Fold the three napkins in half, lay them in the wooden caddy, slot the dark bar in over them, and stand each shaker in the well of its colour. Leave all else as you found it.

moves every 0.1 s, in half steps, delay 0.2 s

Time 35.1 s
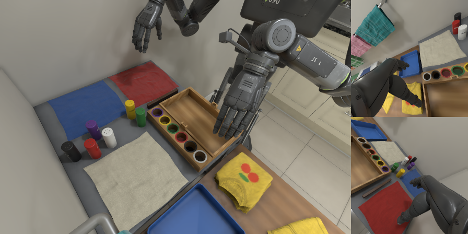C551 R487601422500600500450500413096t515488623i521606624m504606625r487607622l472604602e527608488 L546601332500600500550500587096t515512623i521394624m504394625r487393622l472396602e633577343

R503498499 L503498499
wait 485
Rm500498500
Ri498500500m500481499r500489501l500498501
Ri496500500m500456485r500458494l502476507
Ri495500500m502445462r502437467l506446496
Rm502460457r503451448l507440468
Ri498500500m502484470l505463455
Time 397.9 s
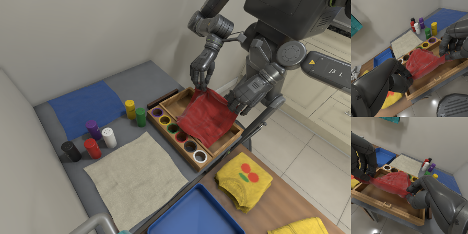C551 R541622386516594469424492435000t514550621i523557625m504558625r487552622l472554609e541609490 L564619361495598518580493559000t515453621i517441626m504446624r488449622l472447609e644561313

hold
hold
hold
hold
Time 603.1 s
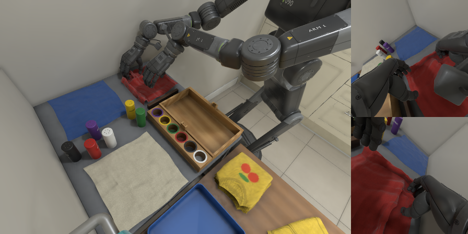C551 R462652435499600499424498435052t515511624i521577625m504580625r487573622l472575609e550596483 L490635410493599512580498560059t515491625i521416625m504416625r487415622l473413609e566571361

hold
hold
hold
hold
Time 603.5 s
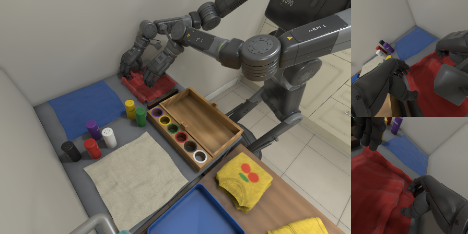C551 R462652435499600499424498435052t515511624i521577625m504580625r487573622l472575609e550596483 L490635410493599512580498560059t515491625i521416625m504416625r487415622l473413609e566571361

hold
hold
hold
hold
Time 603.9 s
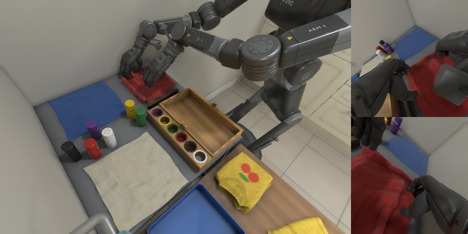C551 R462652435499600499424498435052t515511624i521577625m504580625r487573622l472575609e550596483 L490635410493599512580498560059t515491625i521416625m504416625r487415622l473413609e566571361

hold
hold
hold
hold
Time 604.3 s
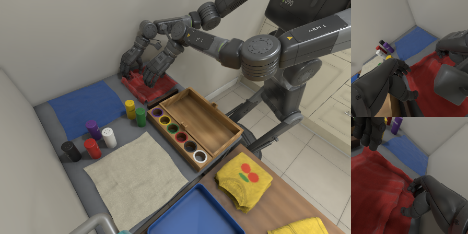C551 R462652435499600499424498435052t515511624i521577625m504580625r487573622l472575609e550596483 L490635410493599512580498560059t515491625i521416625m504416625r487415622l473413609e566571361

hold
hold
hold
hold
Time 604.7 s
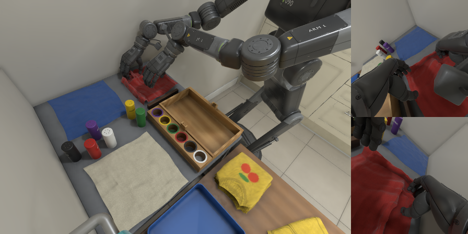C551 R462652435499600499424498435052t515511624i521577625m504580625r487573622l472575609e550596483 L490635410493599512580498560059t515491625i521416625m504416625r487415622l473413609e566571361

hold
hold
Rt500501500i500502500m500499500r500503500l500503500
Ri500504500m500501500r500507500l500507500
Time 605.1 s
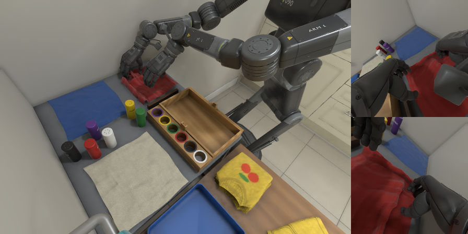C551 R462652435499600499424498435052t515511624i521577625m504580625r487573622l472575609e550596483 L490635410493599512580498560059t515491625i521416625m504416625r487415622l473413609e566571361

Ri500505500m500502500r500509500l501507500
Rm500502500l500506500
Rm500503500
R506506499t500504500i500499500m500500501r500496500l500497500
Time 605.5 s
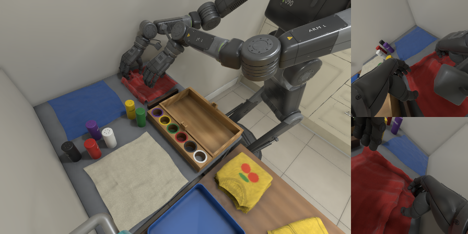C551 R462652435499600499424499435055t515511624i521582625m504581625r487581622l473582609e550596483 L490635410493599512580498560059t515491625i521416625m504416625r487415622l473413609e566571361

Rt500508500i500496500m500498500r500494500l500494500
Rt500513499i500494500m500497500
Rt501515499i500494500m500497500
Rt501520497i500493499m500495499r500498500l500498500
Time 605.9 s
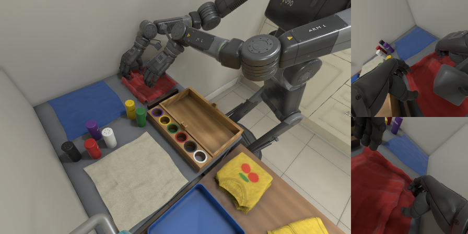C551 R462652435499600499424499435053t515512624i521580625m504581625r487578622l472579609e550596483 L490635410493599512580498560059t515491625i521416625m504416625r487415622l473413609e566571361

Rt501519497i500493499m500495499r500497500l500497500
Rt501518497i500493499m500495500r500496500l500496500
Rt501507499m500496500r500495500l500495500
Rt500499501i500498500m500497500r500495500l500495500
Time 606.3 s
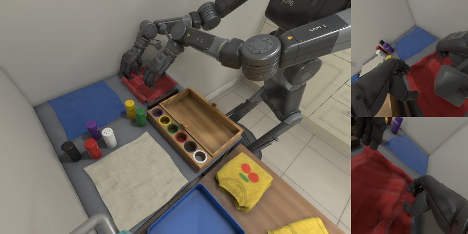C551 R462653435499600499424499435030t516529622i521572625m504575624r487575622l472576609e550596483 L490635410493599512580498560059t515491625i521416625m504416625r487415622l473413609e566571361

Rt499496502m500497501r500495500l500495500
Rt499495502m500498501
R506504502r500498500
Rt500494501i500501501m500499500r501500500l500501500
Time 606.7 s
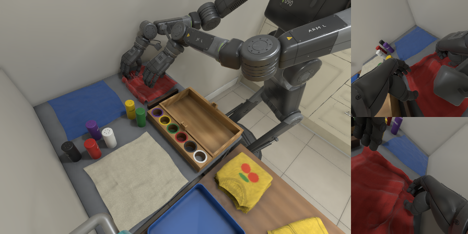C551 R462653435499600498424498435025t516531623i520570625m504572625r487568622l472570609e551596483 L490635410493599512580498560059t515491625i521416625m504416625r487415622l473413609e566571361

Rt500492501i500503501m500501500r500504500l500504500
Rt499489501i501504500m500502500r500507500l500507500
Rt499489501i501504500m500503500
Rt499489501i501504500
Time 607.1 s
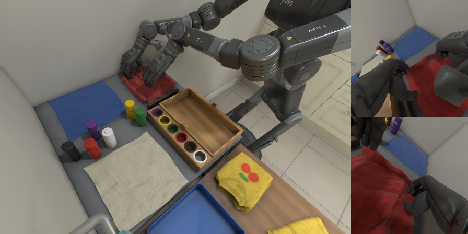C551 R462653435499600498424498435027t516529623i520571625m504572625r488570622l472572609e551596483 L490635410493599512580498560059t515491625i521416625m504416625r487415622l473413609e566571361

Rt499491502i500500501m500500501r500499500l500499500
Ri500501501m500501501r500499500l500499500
Rt500501501i500498500m501500500r500495500l500495500
Rt500507499i500496499m500498499r500495500
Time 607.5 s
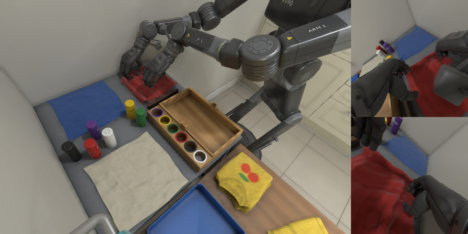C551 R462652435499600498424498435034t515524623i521574625m504573625r487573622l472575609e551596483 L490635410493599512580498560059t515491625i521416625m504416625r487415622l473413609e566571361

Rt501508499i500495499l501496500
Rt501512497i499493499m500496499r500498500
Rt501511497l500498500
Rt500509498m500497500r500498500l500498500
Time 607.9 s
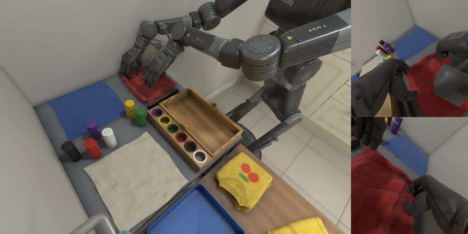C551 R462653435499600499424499435027t516528624i521569625m504572624r487568622l472571609e551596483 L490635410493599512580498560059t515491625i521416625m504416625r487415622l473413609e566571361

Rt500500501i500499500r500498500l500498500
Rt499496502i500502501r500497500l500498500
Rt499496502m500500501r500497500l500497500
Rt499495502
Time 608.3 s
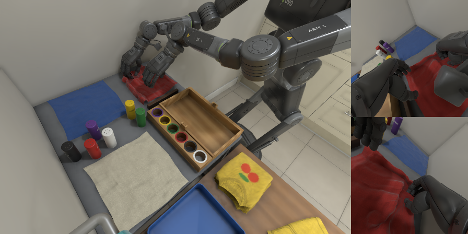C551 R462653435499600498424498435015t516536622i520565624m504568624r487566622l472568610e551596483 L490635410493599512580498560059t515491625i521416625m504416625r487415622l473413609e566571361

Rm500499501r500498500l500498500
Rl500498500
hold
Rm500499500r500499500
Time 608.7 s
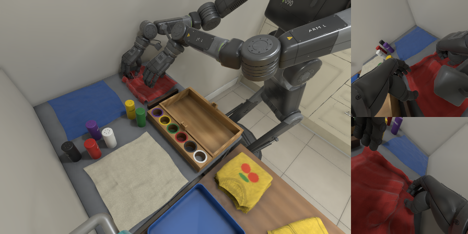C551 R462653435499600498424498435016t516535623i520566625m504568625r487563622l472565610e551596483 L490635410493599512580498560059t515491625i521416625m504416625r487415622l473413609e566571361

Rt499495501
hold
hold
hold
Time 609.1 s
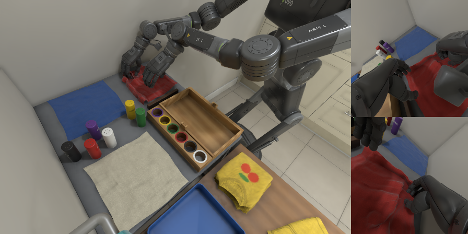C551 R462653435499600498424498435017t516535623i520567625m504567625r487562622l472564610e551596483 L490635410493599512580498560059t515491625i521416625m504416625r487415622l473413609e566571361

hold
hold
hold
hold
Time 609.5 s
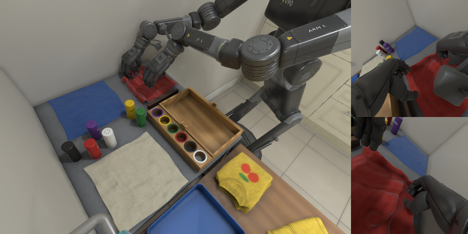C551 R462653435499600498424498435017t516534623i520567625m504567625r487562622l472564610e551596483 L490635410493599512580498560059t515491625i521416625m504416625r487415622l473413609e566571361

hold
hold
hold
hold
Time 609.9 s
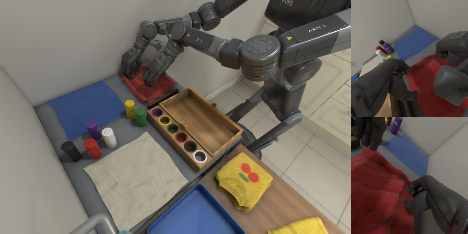C551 R462653435499600498424498435017t516534623i520567625m504567625r487562622l472564610e551596483 L490635410493599512580498560059t515491625i521416625m504416625r487415622l473413609e566571361

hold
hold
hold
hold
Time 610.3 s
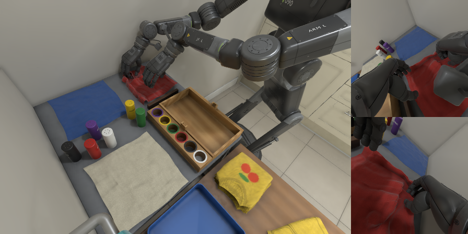C551 R462653435499600498424498435017t516534623i520567625m504567625r487562622l472564610e551596483 L490635410493599512580498560059t515491625i521416625m504416625r487415622l473413609e566571361

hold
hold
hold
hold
